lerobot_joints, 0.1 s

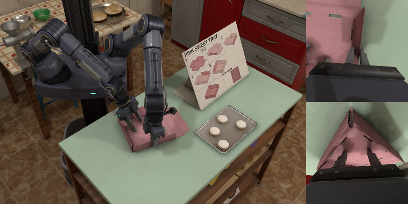R joints -48 66 2 82 -23 22 4, 417 273 18, 21 41 -89, -89 46 0, 59. L joints 16 41 4 82 -27 55 -71, 531 341 32, 0 0 -100, 95 30 0, 15. Torso joints 501. Base. Camera 1361 259 1064, -72 7 -69, 8 100 1
{"right_j1.pos": -47.8, "right_j2.pos": 66.2, "right_j3.pos": 2.4, "right_j4.pos": 81.8, "right_j5.pos": -22.8, "right_j6.pos": 21.8, "right_j7.pos": 4.4, "right_grip.pos": 54, "left_j1.pos": 16.4, "left_j2.pos": 40.7, "left_j3.pos": 4.1, "left_j4.pos": 81.9, "left_j5.pos": -27.1, "left_j6.pos": 55.5, "left_j7.pos": -70.7, "left_grip.pos": 14, "t1.pos": 501.1, "forward.pos": 0.0, "left.pos": 0.0, "turn_left.pos": 0.0}

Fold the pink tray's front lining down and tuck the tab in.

{"right_j1.pos": -47.7, "right_j2.pos": 66.9, "right_j3.pos": 2.3, "right_j4.pos": 81.5, "right_j5.pos": -22.9, "right_j6.pos": 21.7, "right_j7.pos": 4.3, "right_grip.pos": 54, "left_j1.pos": 16.5, "left_j2.pos": 40.5, "left_j3.pos": 3.9, "left_j4.pos": 83.3, "left_j5.pos": -27.3, "left_j6.pos": 54.3, "left_j7.pos": -70.4, "left_grip.pos": 12, "t1.pos": 500.2, "forward.pos": 0.1, "left.pos": 0.0, "turn_left.pos": 0.0}
